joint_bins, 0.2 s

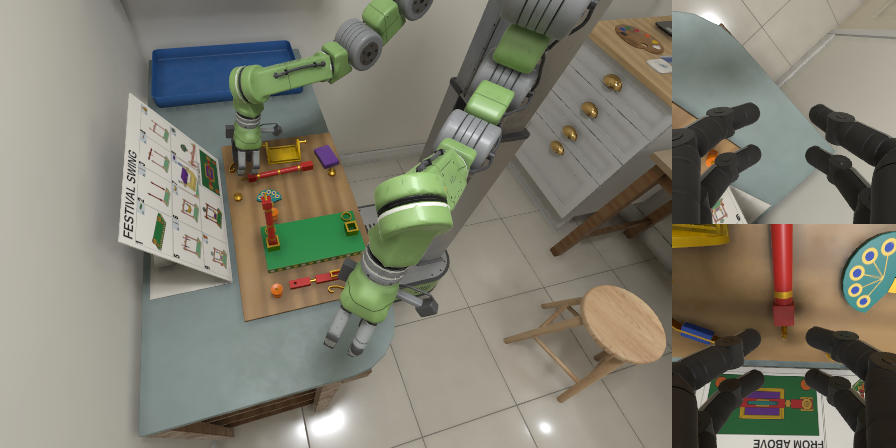R joints -20 17 26 52 28 -100 -43, 599 -21 78, 20 2 -98, -8 100 0, 33, tips 18 -24 146, 18 24 147, -18 24 147, -18 -24 147. L joints 41 -5 71 53 42 -122 -130, 479 543 269, 26 22 -94, 61 72 34, 36, tips 18 26 147, 18 -26 146, -18 -26 146, -18 26 146. Torso joints 809. Base. Camera 579 673 813, -21 -51 -84, -96 27 8

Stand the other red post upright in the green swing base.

128 137 115 117 118 149 120 67 128 128 128 128 128 128 128 128 128 128 128 128 128 128 128 128 128 128 128 74 128 128 128 128 128 128 128 128 128 128 128 128 128 128 128 128
